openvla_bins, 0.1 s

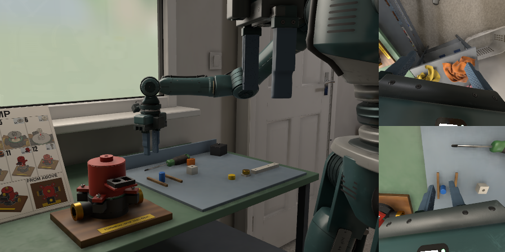R -124 79 1221, 0 99 17, 58 -14 81, 32. L 92 -52 461, 0 99 17, 12 17 -98, 110. Base. Camera 393, 0 -99 -17

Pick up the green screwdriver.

134 127 140 128 155 133 83 128 128 128 128 128 128 255 128 128 128
